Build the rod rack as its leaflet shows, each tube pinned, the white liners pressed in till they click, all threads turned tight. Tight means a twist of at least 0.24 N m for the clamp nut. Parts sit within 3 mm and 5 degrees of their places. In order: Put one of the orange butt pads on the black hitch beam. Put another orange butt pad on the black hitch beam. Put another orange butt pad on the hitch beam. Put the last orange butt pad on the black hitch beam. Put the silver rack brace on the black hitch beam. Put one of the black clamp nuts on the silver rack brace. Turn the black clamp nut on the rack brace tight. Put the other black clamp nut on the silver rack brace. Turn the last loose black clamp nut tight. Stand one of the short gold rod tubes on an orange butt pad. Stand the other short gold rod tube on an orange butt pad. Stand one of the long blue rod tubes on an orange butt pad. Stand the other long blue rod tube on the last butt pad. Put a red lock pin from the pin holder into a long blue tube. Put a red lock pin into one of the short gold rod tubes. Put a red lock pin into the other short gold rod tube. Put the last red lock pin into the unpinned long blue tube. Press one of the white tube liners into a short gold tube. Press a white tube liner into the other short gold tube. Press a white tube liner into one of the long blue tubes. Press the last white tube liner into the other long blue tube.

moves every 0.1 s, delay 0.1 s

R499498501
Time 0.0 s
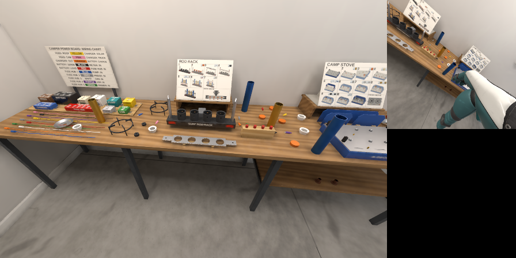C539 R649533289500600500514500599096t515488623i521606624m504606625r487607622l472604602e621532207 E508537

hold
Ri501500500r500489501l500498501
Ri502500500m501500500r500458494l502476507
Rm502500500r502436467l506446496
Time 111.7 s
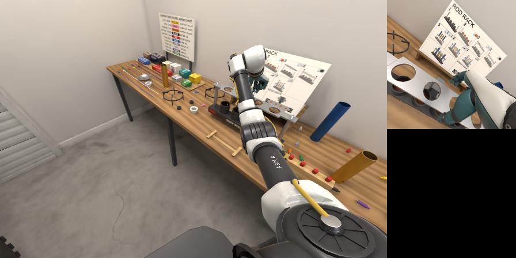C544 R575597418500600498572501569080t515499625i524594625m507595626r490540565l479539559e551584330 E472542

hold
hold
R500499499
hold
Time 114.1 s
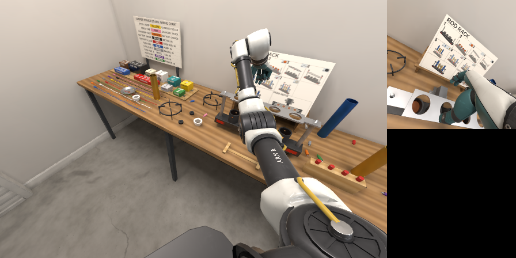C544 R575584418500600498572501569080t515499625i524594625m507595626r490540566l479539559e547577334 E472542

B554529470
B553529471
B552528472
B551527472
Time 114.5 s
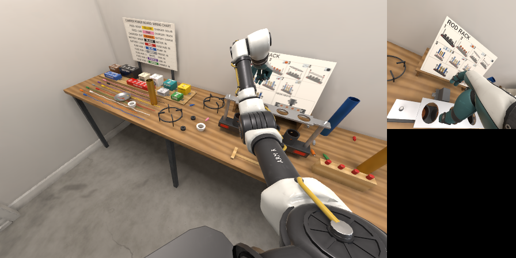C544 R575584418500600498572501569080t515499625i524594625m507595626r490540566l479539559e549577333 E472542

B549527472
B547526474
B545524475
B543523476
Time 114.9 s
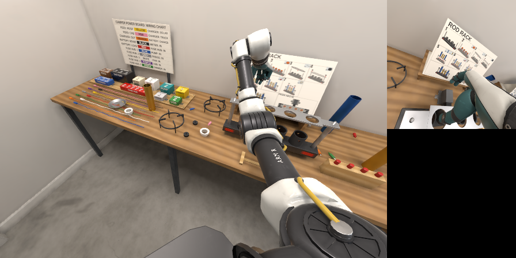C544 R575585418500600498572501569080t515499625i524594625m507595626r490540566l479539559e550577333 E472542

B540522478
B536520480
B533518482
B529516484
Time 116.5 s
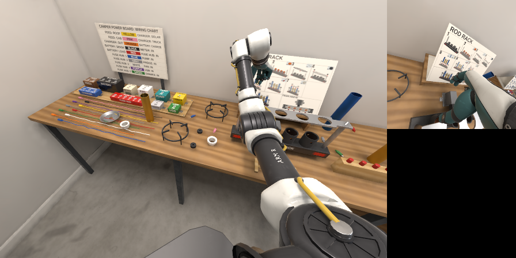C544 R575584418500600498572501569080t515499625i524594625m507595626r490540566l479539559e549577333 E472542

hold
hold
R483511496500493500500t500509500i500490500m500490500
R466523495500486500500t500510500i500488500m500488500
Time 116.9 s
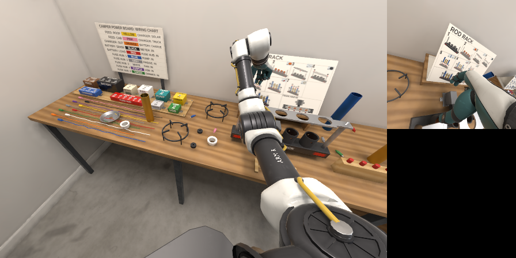C544 R575584418500600498572501570080t515499625i524594625m507594626r490540566l479539559e549577333 E472542

R454533494500481500500t500510500i500489500m500488500
R455532494501480500500t500509500i500496500m500495500
R456533494501480501500t500502500i500496500m500496500
R456533494500481501500t500501500
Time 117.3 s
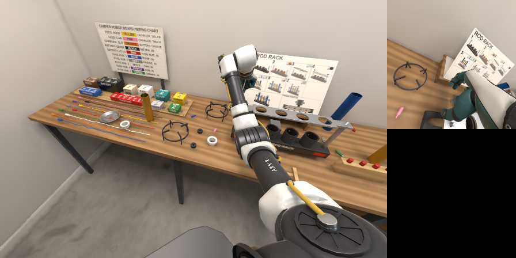C544 R558597416501600499553500585056t515512625i524582626m507582626r490540566l479539559e548590328 E472542

R457533495500481501500t500502500
R456534495500481500500
R457535495500481500500t500499500m500499500
R457535494500481501500t501506499i500496500m500496499
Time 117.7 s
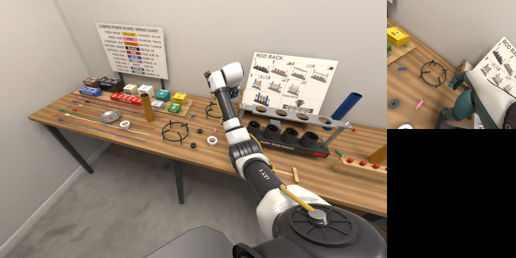C544 R542611415501600499529501596052t515513625i524580626m506580626r490540566l479539559e544600323 E472542

R459535494501481501500t500500499i500499500m500499500
R460536495501481501500t501508499i500496500m500497499r500500499l500500499
R460537495501481501500t500499500i500502500m500502500r500500501l500500501
R462539495500481500500t500499500
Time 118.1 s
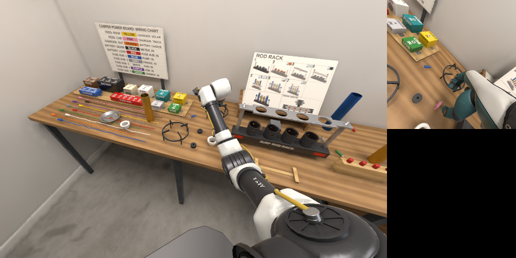C544 R526625413500600499504501600045t515517624i524577626m506577625r490540565l479539559e539608317 E472542

R466542495501481500500r500500501l500500501
R472541496501482500500
R483528497501488501500
hold
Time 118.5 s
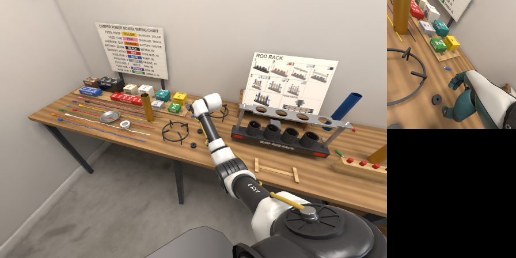C544 R514642412501600500479500598050t515515624i524579626m507579625r490540566l479539560e535613313 E472542

hold
R500497498500500500500
hold
R499498499
hold
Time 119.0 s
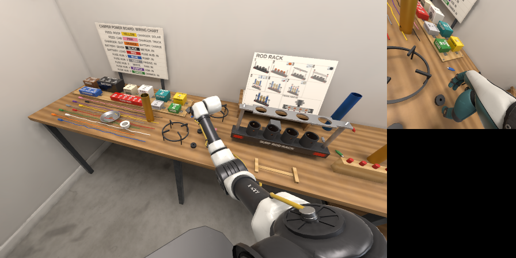C544 R513643412500600500477500597050t515515624i524579626m507579625r490540566l479539560e534614312 E472542

hold
R500517499
R499536499
R499543497
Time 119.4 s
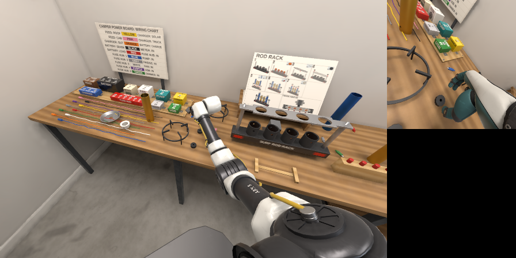C544 R513645412500600500477500597050t515515624i524579626m507579625r490540566l479539560e534614312 E472542

R499531498
R500516498
hold
R500498499
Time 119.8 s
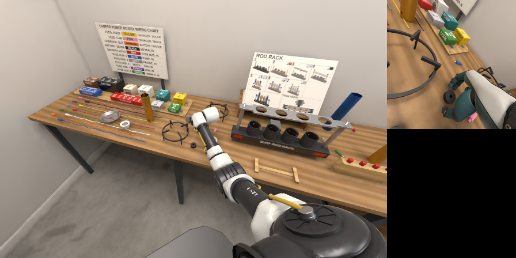C544 R513659412500600500477500597050t515515624i524579626m507579625r490540566l479539560e533615310 E472542

hold
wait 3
R500498500
hold
hold
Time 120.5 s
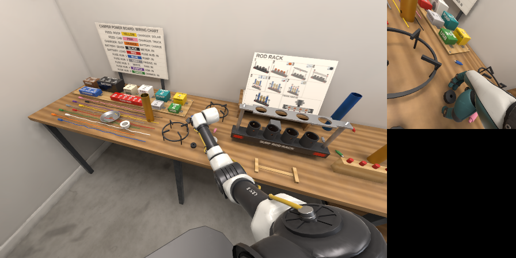C544 R513659412500600500477500597050t515515624i524579626m507579625r490540566l479539560e533615310 E472542

hold
Rt500505500i500495500m500495500
hold
Rt500505500i500495500
Rt500504500i500495500m500495500
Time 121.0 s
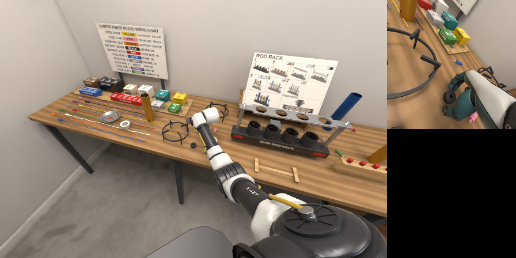C544 R513659412500600500477500597042t515518624i524575626m506575625r490540566l479539560e533615310 E472542

Rt500503500i500494500
Rt500503500i500494500m500495500
Rt500503500i500494500m500495500
Rt500504500i500494500
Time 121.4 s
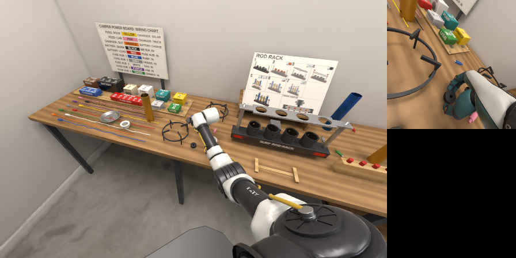C544 R513659412500600500477500597033t515522624i524569626m506570625r490540566l479539560e533615310 E472542

Ri500494500m500495500
Rt500499500i500499499m500498500
Rt500504499i500497499r500500499l500500499
Rt501510498i499496499m500498499r500500497l500500497
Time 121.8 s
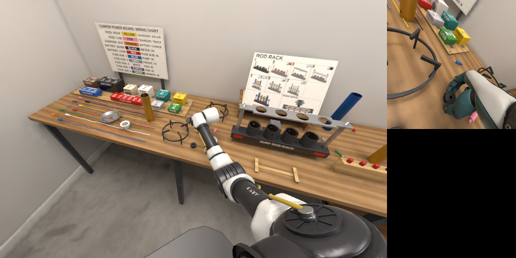C544 R513659412500600500477500597029t515522625i524565626m507567625r490540566l479539560e533615310 E472542

R500495499t501514497i499495499m500496498
R500481499t501512498r500500497l501500497
R501465499500499500500t501512498i499493498m499494498r500500497l501501497
R506452498500494500500r500500497
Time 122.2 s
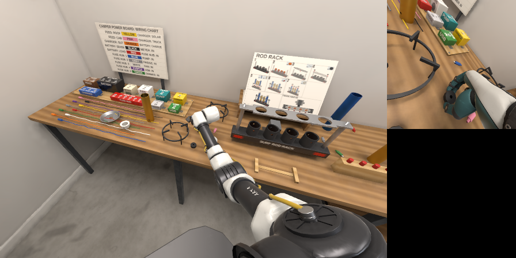C544 R513655412500600500477500597027t515524624i524565626m507567625r490540563l479539557e534615310 E472542

R514450495500488500500r500500497l500500498
R524452493500483500500r500500497l500500498
R531456491500480500500
R536459490500479500500r500501497l500501498
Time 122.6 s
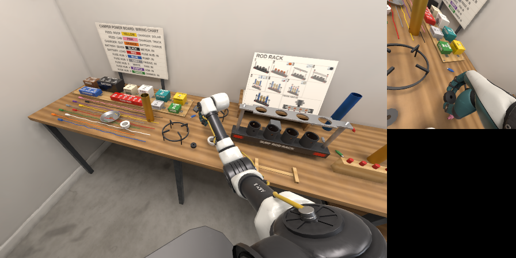C544 R518639411500600500465500594027t515524624i524565626m506566625r490540560l479540554e541613313 E472542

R538460490500479500500
R540460490499479500500
R537463490499480500500r500501499l500501499
R525475493500487501500
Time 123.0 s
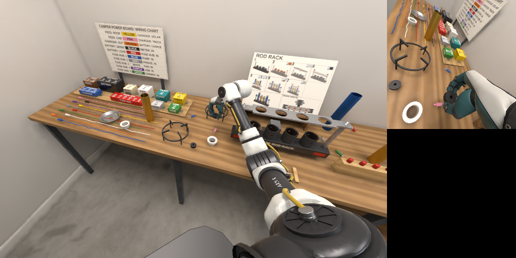C544 R532625408500600500441500581027t515524624i524565626m506566625r490541557l478541552e559605316 E472542

R511488496500494501500
Rr499501499l500500499
hold
hold
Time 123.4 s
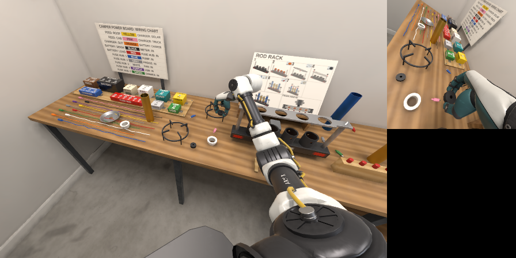C544 R538619407500600500432500573027t515524624i524565626m506566625r490541556l478542551e567600317 E472542

hold
hold
R500499498
hold
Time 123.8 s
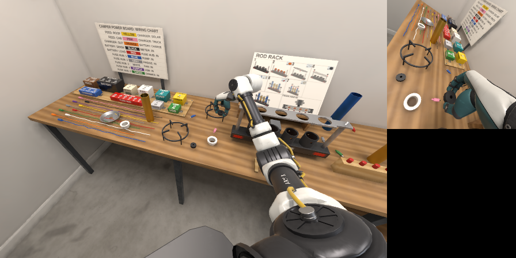C544 R538619407500600500432500573027t515524624i524565626m506566625r490542556l478542551e567600317 E472542

R500498498
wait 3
R499496498
R499490498e499492500
R500481499e499482500
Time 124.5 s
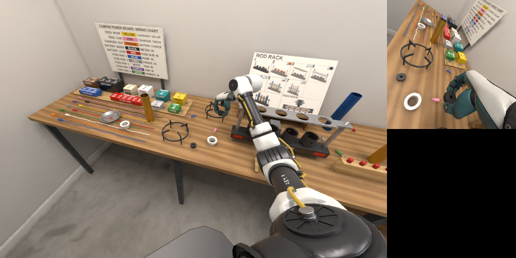C544 R538619406500600500432500573027t515524624i524565626m506566625r490542556l478542551e567600317 E472542

R500473499e498474500
R499469498e497472501
R499470498e497473501
R499474499e498475500
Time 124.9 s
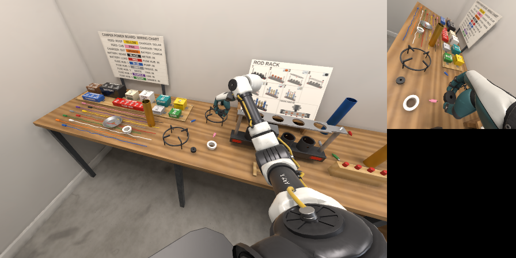C543 R537617408500600500432500573027t515524624i524565626m506566625r490542556l478542551e565601319 E472542

R500478499e499476499
R500477499e499476499
R500477498e500476499
R499477498e499476499
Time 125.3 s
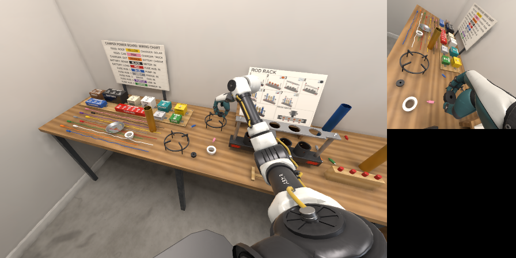C543 R536618410500600500432500573027t515524624i524565626m506566625r490542556l478542551e564601320 E472542

R499477498e499476499
R499480499e499477499
R499487498e500483499
hold
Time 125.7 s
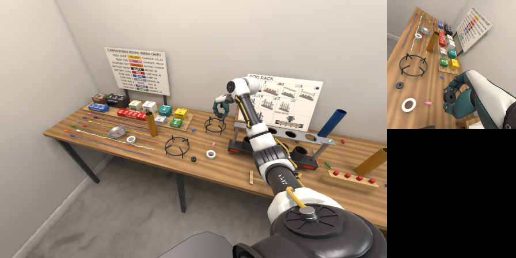C542 R536618410500600500432500573027t515524624i524565626m506566625r490542556l478542551e563600321 E472542

R500499498
hold
hold
hold
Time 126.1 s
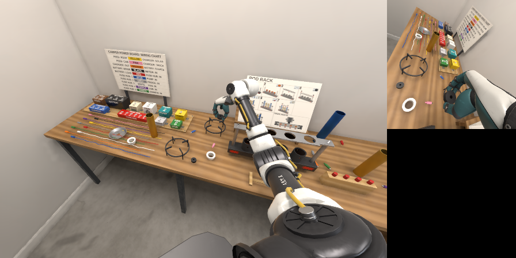C542 R536621410500600500432500573027t515524624i524565626m506566625r490542556l478542551e563601320 E472542

R512491495500492500500
R524487492500485500500
R535484491501481500500
R535486490500481500500
